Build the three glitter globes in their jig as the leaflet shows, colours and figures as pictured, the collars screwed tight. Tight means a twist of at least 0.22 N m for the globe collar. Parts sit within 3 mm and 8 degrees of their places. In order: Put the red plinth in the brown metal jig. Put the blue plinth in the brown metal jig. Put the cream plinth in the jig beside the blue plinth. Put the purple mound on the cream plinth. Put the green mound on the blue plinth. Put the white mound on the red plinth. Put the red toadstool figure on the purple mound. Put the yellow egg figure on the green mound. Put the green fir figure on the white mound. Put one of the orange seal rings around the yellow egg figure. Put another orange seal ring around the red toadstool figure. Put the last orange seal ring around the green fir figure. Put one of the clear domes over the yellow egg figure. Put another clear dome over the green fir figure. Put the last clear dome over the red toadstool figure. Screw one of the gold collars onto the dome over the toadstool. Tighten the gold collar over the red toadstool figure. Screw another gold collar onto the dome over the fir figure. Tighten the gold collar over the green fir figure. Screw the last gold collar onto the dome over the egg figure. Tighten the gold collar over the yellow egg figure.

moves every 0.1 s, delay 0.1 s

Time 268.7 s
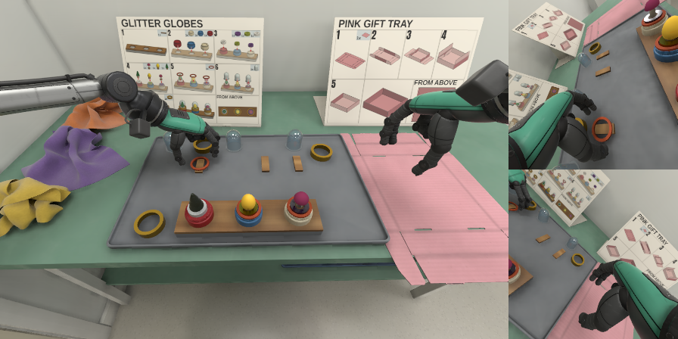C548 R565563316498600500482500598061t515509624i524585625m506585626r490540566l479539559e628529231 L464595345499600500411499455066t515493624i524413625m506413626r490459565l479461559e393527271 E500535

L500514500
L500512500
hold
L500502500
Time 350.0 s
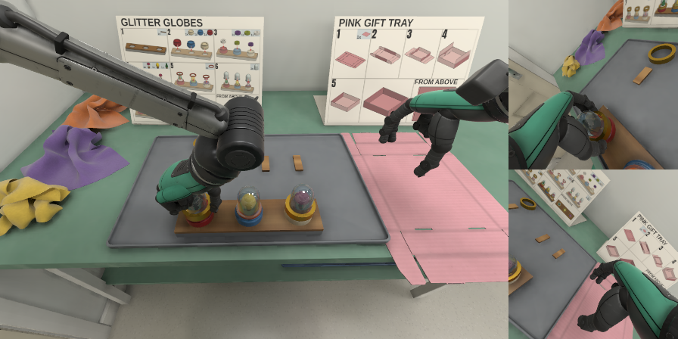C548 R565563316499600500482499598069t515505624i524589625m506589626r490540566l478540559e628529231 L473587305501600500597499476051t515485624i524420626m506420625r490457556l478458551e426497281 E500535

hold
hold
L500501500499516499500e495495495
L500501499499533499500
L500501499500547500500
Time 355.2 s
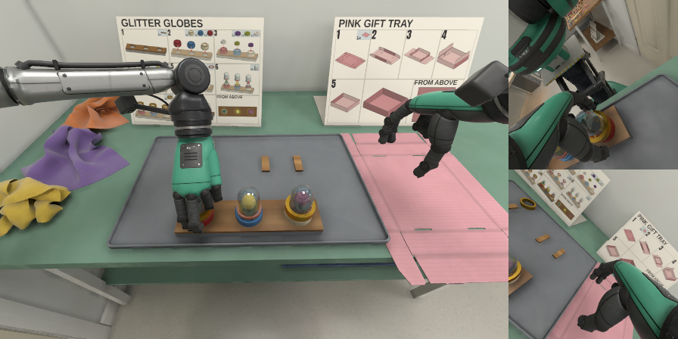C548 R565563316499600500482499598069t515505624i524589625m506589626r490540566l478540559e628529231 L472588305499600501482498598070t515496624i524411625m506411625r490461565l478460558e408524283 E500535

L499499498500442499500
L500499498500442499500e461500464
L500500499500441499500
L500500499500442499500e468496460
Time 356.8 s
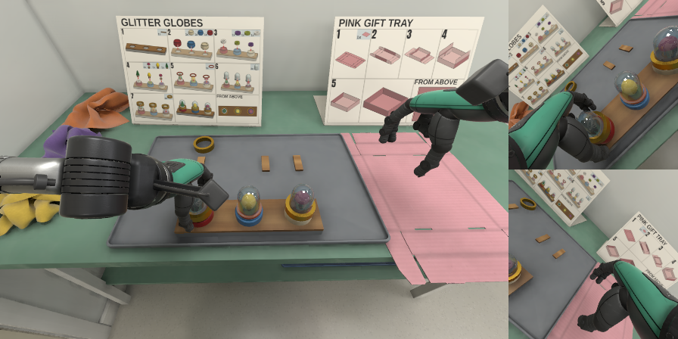C548 R565563316499600500482499598069t515505624i524589625m506589626r490540566l478540559e628529231 L473588304500600499491499400070t515496624i524411625m506411625r490460566l478460559e385522262 E500535

L500500500500442501500
L501500500500442502500e554488540
L501500499499442502500e557475530
Re500500501 L500498500499446502500e553462518
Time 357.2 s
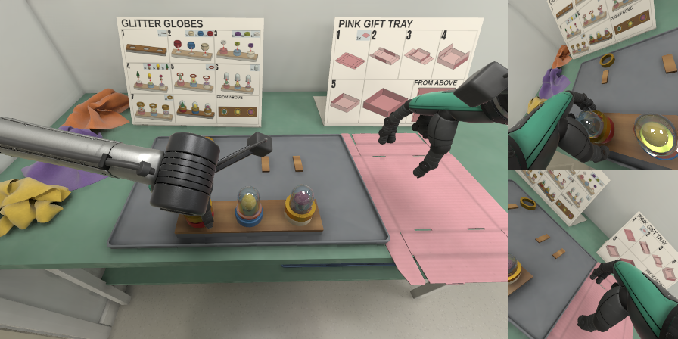C548 R565563316499600500482499598069t515505624i524589625m506589626r490540566l478540559e628529231 L473588304501600499567499425070t515496624i524411625m506411625r490460566l478460559e404520280 E500535

L500498500499452502500e544464508
L500498500500465501500e531475503
L499499500500482501500
hold
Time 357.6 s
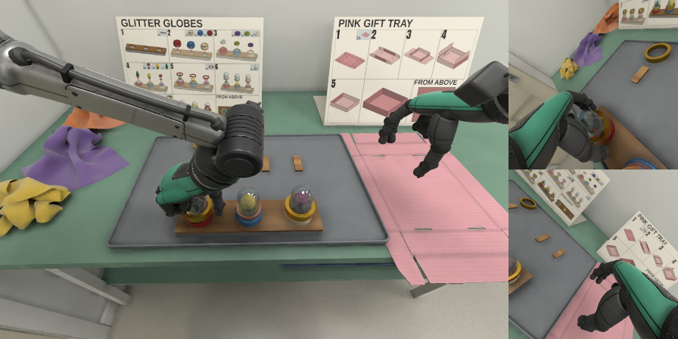C548 R565563316499600500482499598069t515505624i524589625m506589626r490540566l478540559e628530231 L473588305500600500597500475070t515496624i524411625m506411625r490460566l478460559e421507284 E500535

hold
hold
Lt500497500i500503500m500503500
Lt500492500i500509500m500508500
Lt500488500i500513500m500512500
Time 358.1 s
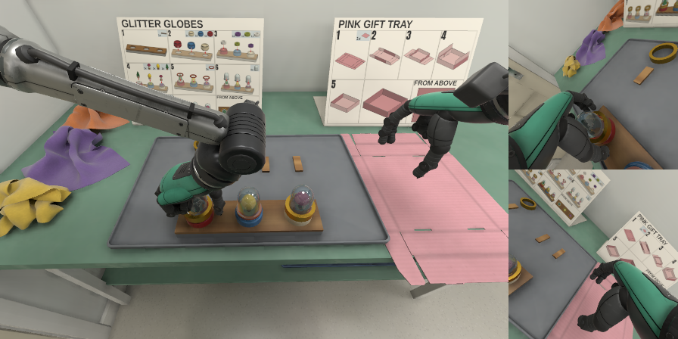C548 R565563316499600500482499598069t515505624i524589625m506589626r490540566l478540559e628529231 L473588305500600500597500477069t515495624i524412625m506412625r490460566l478460559e422506285 E500535

Lt499489500i500512500m500512500
Lt499490500i500499500m500503501
L501500499t500497500i500501500m500501500
Lt501491499i499505500m500504499r500500498l501500498
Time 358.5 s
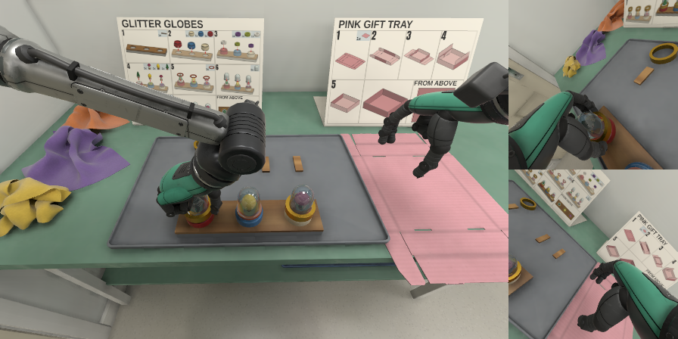C548 R565563316499600500482499598069t515505624i524589625m506589626r490540566l478540559e628530231 L472588305500600500597500477053t515487625i524420626m506420626r490460566l478460559e422506285 E500535

Lt501486498i499510499m500509498r500500497
L500500500500503500500t501485498i499511499m500509498l501500497
L500500500500516500500t501483497i499512498m500511497r500500497
L500500500500531500500m500511498r500500497l500500498
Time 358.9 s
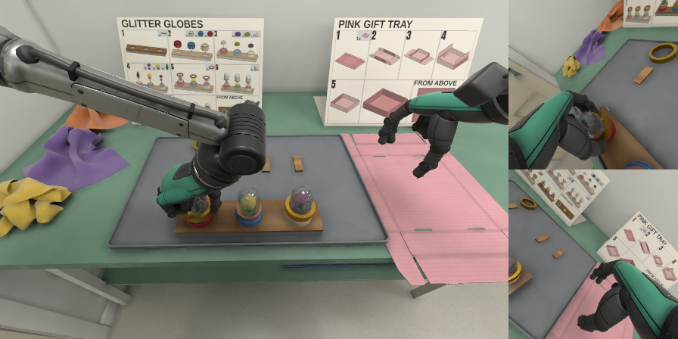C548 R565563316499600500482499598069t515505624i524589625m506589626r490540566l478540559e628529231 L473588305500600500597500475051t516486625i524420626m506420625r490460564l479460557e422506285 E500535

L500500499500545500500m500510498r500500497l500500498e476491486
L500500499500554500500r500500497l500500498
L500500499500558500500e459497474
L501500499500559500500r500499497l500499498
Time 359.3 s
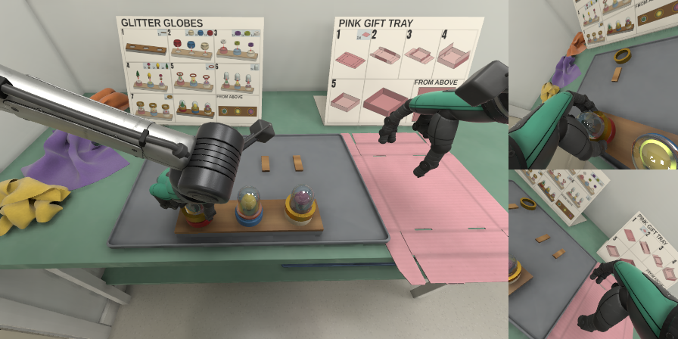C548 R565563316499600500482499598069t515505624i524589625m506589626r490540566l478540559e628529231 L472588304499600499569500427051t516486624i524421625m506421625r490460560l479460554e413504279 E500535

L501500499500559500500
L501500499500558499500
L500500499500555499500i499510499r500499499l500499498
L500500499500553499500
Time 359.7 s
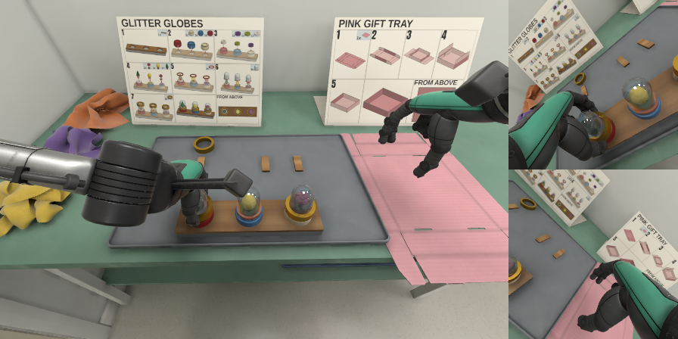C548 R565563316499600500482499598069t515505624i524589625m506589626r490540566l478540559e628530231 L473588305499600499494499400051t515486624i524421625m506421625r490459558l479459552e393508265 E500535

L500500499500548499500
L500500499500542499500r499499499
L500500500501538499500
L499500500501538499500e494517496
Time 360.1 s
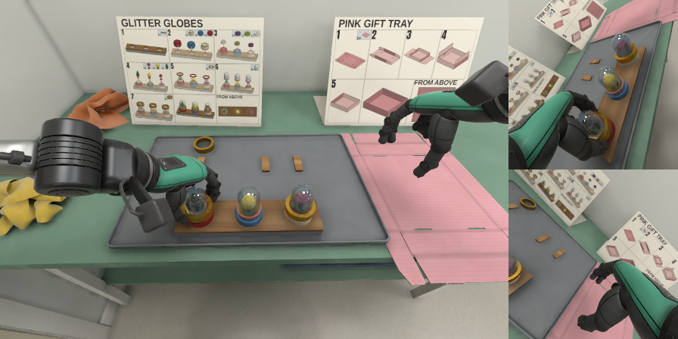C548 R565563316499600500482499598069t515505624i524589625m506589626r490540566l478540559e628530231 L473588304499600499433499426051t515486624i524421625m506421625r490458557l478458551e382514253 E500535

L499500500500538499500e495526503
L499501501500539500500e499528508
L499500501500543500500
L500500500500548500500
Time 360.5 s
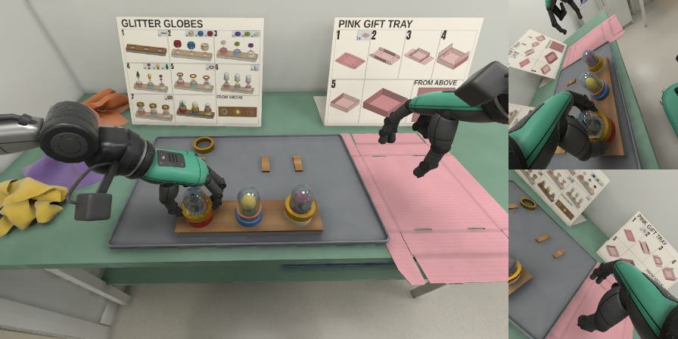C548 R565563316499600500482499598069t515505624i524589625m506589626r490540566l478540559e628530231 L472588304499600500405499470051t516487624i524421625m506421625r490458556l478458551e381522254 E500535

L500500500500553500500
L500500500500556500500
L500500500500558500500e533502540
L500500500500559500500
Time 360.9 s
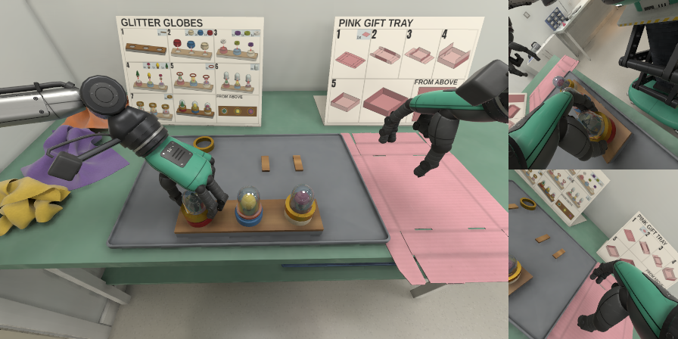C548 R565563316499600500482499598069t515505624i524589625m506589626r490540566l478540559e628529231 L472588304500600500408500539051t516487624i524421625m506421625r490458556l478458551e387526265 E500535

L500500500500559500500e541498537
L501500500500559501500
L501500501501558501500e542491528
L500501501501558501500t499482497r500499499
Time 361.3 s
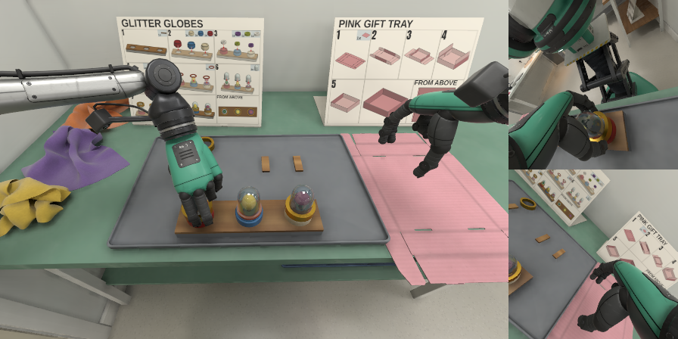C548 R565563316499600500482499598069t515505624i524589625m506589626r490540566l478540559e628529231 L473588304502600499466501594051t517487624i524421625m506421625r490458556l478458551e402527280 E500535

L500501501501556502500e534492517
L500500501501550502500
L500500501501537502500
L500500501501519501500t497482498e509495503
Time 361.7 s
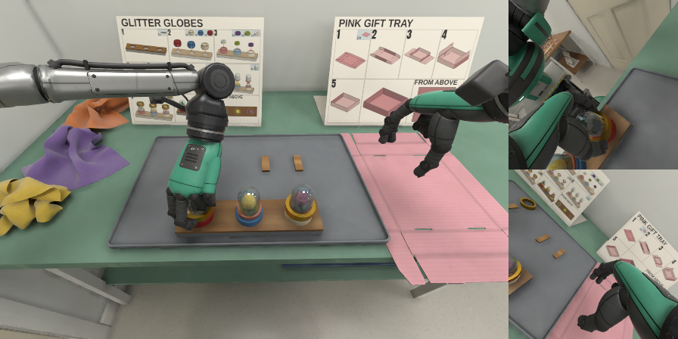C548 R565563316499600500482499598069t515505624i524589625m506589626r490540566l478540559e628529231 L473588304502600498540501592051t517486624i524421625m506421625r490457556l478458551e415524287 E500535

hold
L500500501502501501500
hold
hold
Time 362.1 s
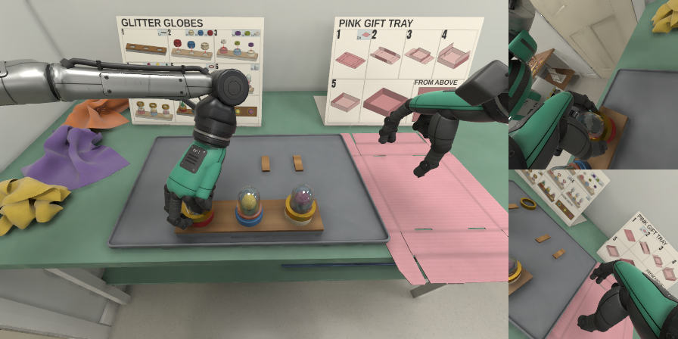C548 R565563316499600500482499598069t515505624i524589625m506589626r490540566l478540559e628529231 L473588304501600498555501584051t515486624i524421625m506421625r490457556l478458551e418523288 E500535

Lt499486498i499508499m500507498
Lt500495500i500503500m500503500
Lt500501500i500499500m500499500
Lt500501500i500499500m500499500
Lt500502500i500498500m500498500
Lt500502500i500498500m500498500
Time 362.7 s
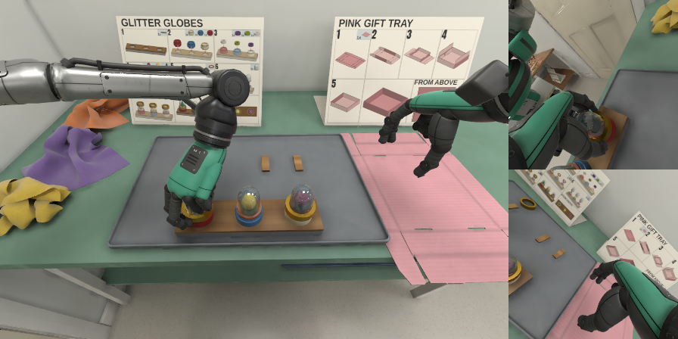C548 R565563316499600500482499598069t515505624i524589625m506589626r490540566l478540559e628529231 L473588304501600499555501584054t516488625i524419625m506419625r490457556l478458551e418523288 E500535

L500500500t500505500i500496500m500495500r500501501l500500501
Lt499507500i499493500m500492500r500502504l500501504
Lm500494500l501503504
Li499497500r500501507l500501504
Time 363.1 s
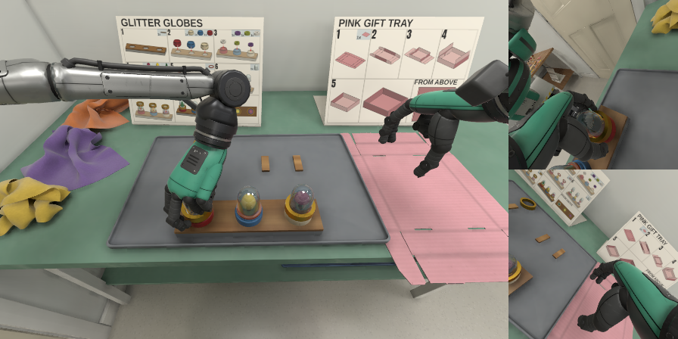C548 R565563316499600500482499598069t515505624i524589625m506589626r490540566l478540559e628529231 L473588304500600499555500584063t516492625i524414625m506414625r490458557l478459552e418523288 E500535

L500500500500498500500t500501500r500501505l500500502
L500500500500486500500r500501504l500500502
L499500500500470500500r500500502
L499499500500456500500r500500502l501500502e478503490
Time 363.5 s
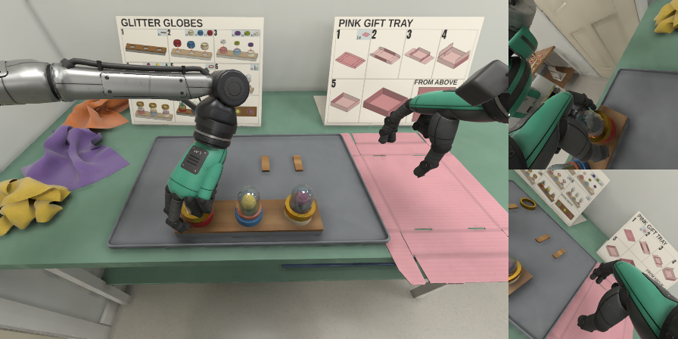C548 R565563316499600500482499598069t515505624i524589625m506589626r490540566l478540559e628529231 L473588304500600500549500587070t515496625i523411625m506411625r490460564l478460556e417523287 E500535

L499499500500447499500
L499499500500443499500l500500502e466502481
L499500499499442499500
L500499500500442499500e461500471
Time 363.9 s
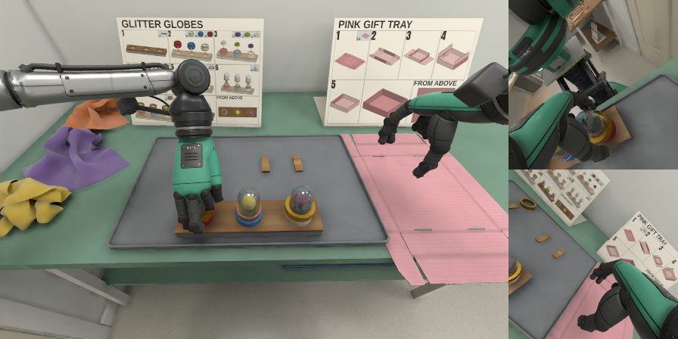C548 R565563317499600500482499598069t515505624i524589625m506589626r490540566l478540559e628530231 L473589305500600500482500598070t515496625i523411625m506411625r490460566l479460558e406525282 E500535

L500500500500442499500l501500501
L499499499500442499500e462498462
L499499499500442499500
L500499499500443499500e470495460
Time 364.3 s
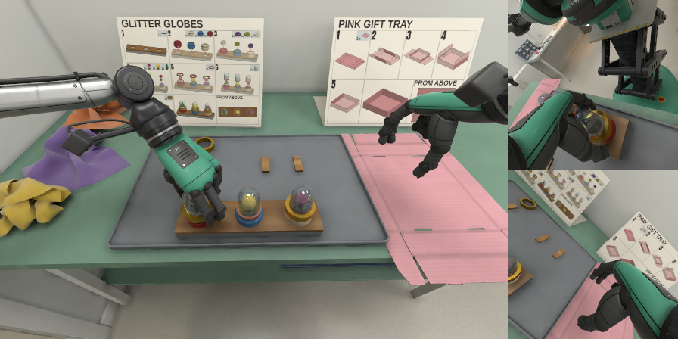C548 R565563316499600500482499598069t515505624i524589625m506589626r490540566l478540559e628530231 L472589305500600500416500554070t515496625i523411625m506411625r490460566l479461559e391525269 E500535

L500500499501445499500
L500499499501450500500
L501499499501455500500
L501499499500458500500
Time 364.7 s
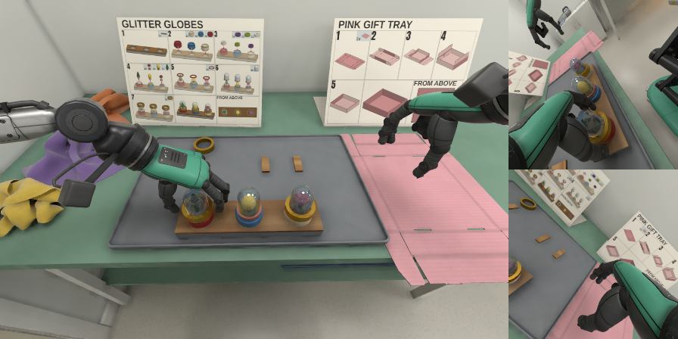C548 R565563317499600500482499598069t515505624i524589625m506589626r490540566l478540559e628530232 L472589305499600500402499481070t515496625i523411625m506411625r490460566l479460559e381523255 E500535

Re500501500 L501500499500459499500e495505492
L501500499501458500500e498513499
L500500499501456500500
L500499500501452500500
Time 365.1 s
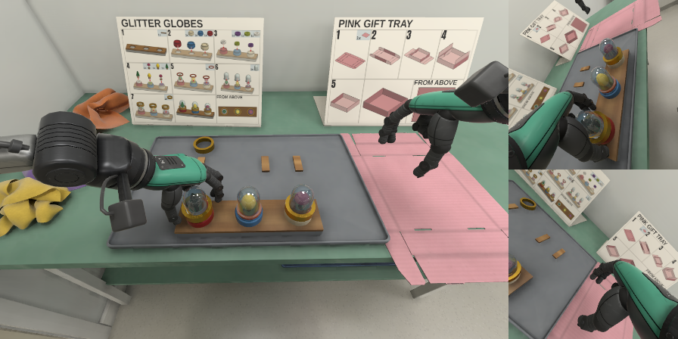C548 R565563316499600500482499598069t515505624i524589625m506589626r490540566l478540559e628529231 L472589304499600499429499430070t515496625i523411625m506411625r490460566l479460559e379525252 E500535

L501499501500448500500
L501499500500445501500e535487548
L501499500500443501500
L501499500500442501500e553491551
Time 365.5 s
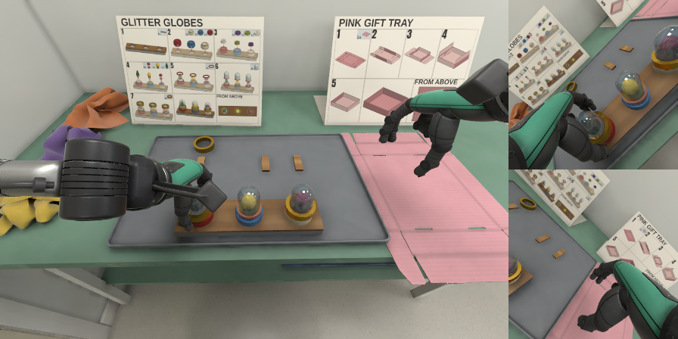C548 R565563316499600501482499598069t515505624i524589625m506589626r490540566l478540559e628529231 L472588304501600499491499400070t515496625i523411625m506411625r490460566l479460559e387523264 E500535

L501500500500441501500e553493545
L500500499499442502500e555482535
L500500499499443502500e553468524
Re500500501 L500499500499448502500e549461513
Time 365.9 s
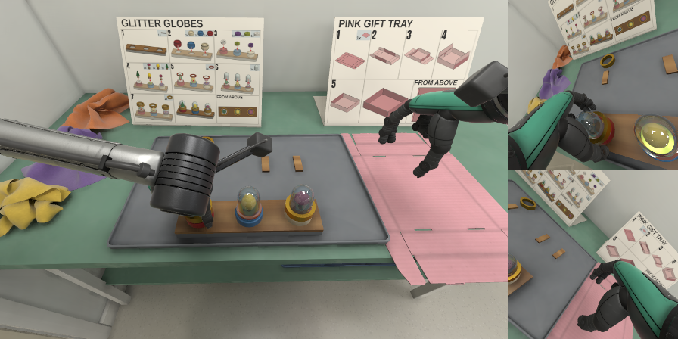C548 R565563316499600500482500598069t515505624i524589625m506589626r490540566l478540559e628529231 L473589304501600500566499425070t515496625i523411625m506411625r490460566l479460559e407519281 E500535

L500499499499457502500e539465505
L500498499499474501500e524476500
hold
hold
